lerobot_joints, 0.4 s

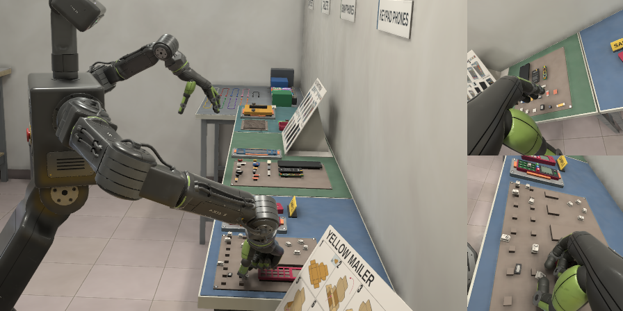R joints 66 85 -89 93 129 -53 -52, 374 -388 897, -23 20 -95, 70 71 -2, 5, tips 18 32 106, 18 62 108, 6 43 74, -10 40 66, -22 39 60. L joints 85 71 -58 120 75 -89 45, 448 304 1144, 0 0 -100, -100 0 0, 96, tips 15 12 123, 21 -106 124, 4 -106 125, -13 -107 122, -28 -104 102. Torso joints 456. Base. Camera -83 -1639 1505, 31 92 -24, 95 -31 3
{"right_j1.pos": 66.4, "right_j2.pos": 84.9, "right_j3.pos": -89.3, "right_j4.pos": 93.1, "right_j5.pos": 129.2, "right_j6.pos": -53.2, "right_j7.pos": -52.4, "right_grip.pos": 5, "right_thumb_x.pos": 17.5, "right_thumb_y.pos": 32.4, "right_thumb_z.pos": 106.3, "right_index_x.pos": 17.8, "right_index_y.pos": 62.1, "right_index_z.pos": 107.6, "right_middle_x.pos": 6.1, "right_middle_y.pos": 43.0, "right_middle_z.pos": 74.0, "right_ring_x.pos": -10.0, "right_ring_y.pos": 39.7, "right_ring_z.pos": 65.7, "right_little_x.pos": -21.7, "right_little_y.pos": 39.4, "right_little_z.pos": 59.6, "left_j1.pos": 85.4, "left_j2.pos": 70.8, "left_j3.pos": -58.1, "left_j4.pos": 119.6, "left_j5.pos": 75.1, "left_j6.pos": -89.4, "left_j7.pos": 45.1, "left_grip.pos": 100, "left_thumb_x.pos": 15.0, "left_thumb_y.pos": 12.0, "left_thumb_z.pos": 123.1, "left_index_x.pos": 21.1, "left_index_y.pos": -105.6, "left_index_z.pos": 124.2, "left_middle_x.pos": 4.0, "left_middle_y.pos": -106.2, "left_middle_z.pos": 125.3, "left_ring_x.pos": -12.6, "left_ring_y.pos": -106.9, "left_ring_z.pos": 121.5, "left_little_x.pos": -28.2, "left_little_y.pos": -104.4, "left_little_z.pos": 102.2, "t1.pos": 455.6, "forward.pos": 0.0, "left.pos": 0.0, "turn_left.pos": 0.0}

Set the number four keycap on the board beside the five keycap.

{"right_j1.pos": 66.2, "right_j2.pos": 84.8, "right_j3.pos": -89.3, "right_j4.pos": 93.4, "right_j5.pos": 129.1, "right_j6.pos": -52.6, "right_j7.pos": -51.9, "right_grip.pos": 5, "right_thumb_x.pos": 17.5, "right_thumb_y.pos": 31.5, "right_thumb_z.pos": 106.3, "right_index_x.pos": 17.6, "right_index_y.pos": 61.6, "right_index_z.pos": 107.8, "right_middle_x.pos": 5.9, "right_middle_y.pos": 43.4, "right_middle_z.pos": 73.9, "right_ring_x.pos": -10.0, "right_ring_y.pos": 39.6, "right_ring_z.pos": 65.3, "right_little_x.pos": -21.1, "right_little_y.pos": 39.6, "right_little_z.pos": 59.0, "left_j1.pos": 85.5, "left_j2.pos": 70.8, "left_j3.pos": -58.1, "left_j4.pos": 119.6, "left_j5.pos": 75.1, "left_j6.pos": -89.4, "left_j7.pos": 45.1, "left_grip.pos": 100, "left_thumb_x.pos": 15.0, "left_thumb_y.pos": 11.9, "left_thumb_z.pos": 123.1, "left_index_x.pos": 21.1, "left_index_y.pos": -105.6, "left_index_z.pos": 124.2, "left_middle_x.pos": 4.0, "left_middle_y.pos": -106.2, "left_middle_z.pos": 125.3, "left_ring_x.pos": -12.6, "left_ring_y.pos": -106.9, "left_ring_z.pos": 121.5, "left_little_x.pos": -28.2, "left_little_y.pos": -104.3, "left_little_z.pos": 102.2, "t1.pos": 455.6, "forward.pos": -0.1, "left.pos": 0.0, "turn_left.pos": 0.0}
